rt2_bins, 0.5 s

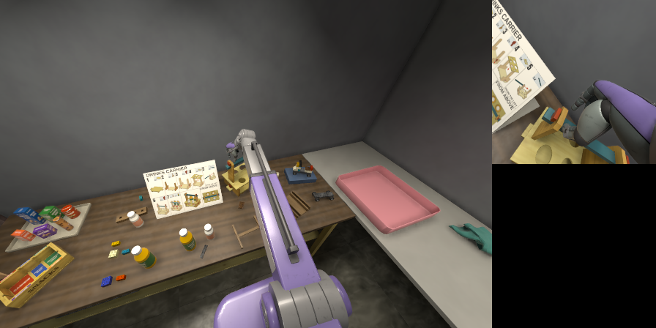R 762 -7 271, 1 3 -100, 94 35 2, 14, tips 15 25 122, 15 72 123, 6 37 87, -8 32 78, -18 32 70. Base. Camera 36 145 897, 70 -23 -67, -31 -95 0

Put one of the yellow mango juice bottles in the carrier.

0 129 127 109 135 133 128 230 128 131 127 128 125 128 128 128 128 128 128 128 128 128 128 128 128 128
